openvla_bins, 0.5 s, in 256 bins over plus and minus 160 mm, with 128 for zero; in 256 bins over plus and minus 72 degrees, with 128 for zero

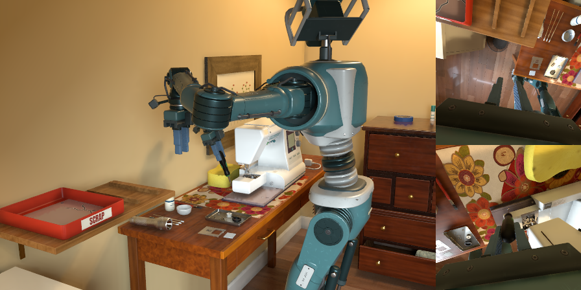R 11 48 1866, 34 91 22, 45 -36 81, 25. L -107 12 1318, 1 98 22, 48 -20 85, 24. Base. Camera 1382, -2 -98 -21

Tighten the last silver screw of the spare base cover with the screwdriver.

129 128 129 163 224 151 1 128 128 128 128 128 128 57 128 128 128
